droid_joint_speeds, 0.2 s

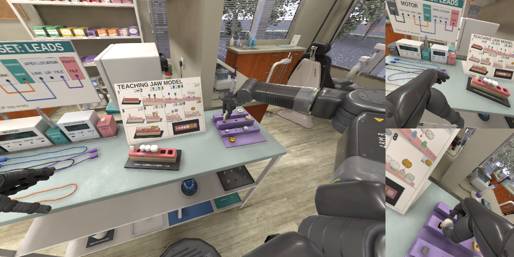R joints 113 63 -119 88 76 -49 42, 570 -413 93, 0 0 -100, 99 -15 0, 9, tips 15 29 124, 15 62 125, 7 44 65, -9 41 57, -21 39 52. L joints 87 104 -83 141 80 -35 73, 356 266 172, 18 -68 -71, -97 -26 0, 96, tips 15 12 123, 21 -106 124, 4 -106 125, -13 -107 122, -28 -104 102. Torso joints 293. Base. Head -21 39. Camera 91 -30 511, 70 -27 -66, -35 -94 1

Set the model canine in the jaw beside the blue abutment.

[0.36, -0.06, 0.07, 0.11, 0.20, -0.41, 0.05, 1.00, 0.000, 0.000, 0.000, 0.000, 0.000, 0.000, 0.000, 0.000, 0.000, -0.005, 0.003, -0.002, 0.000, 0.000, 0.000, -0.01, -0.01, -0.02, 0.00, -0.03, 0.02, 0.01, 0.00, 0.000, 0.000, 0.000, 0.000, 0.000, 0.000, 0.000, 0.000, 0.000, 0.000, 0.000, 0.000, 0.000, 0.000, 0.000, 0.006, 0.000, 0.000, 0.00, 0.00, 0.00]
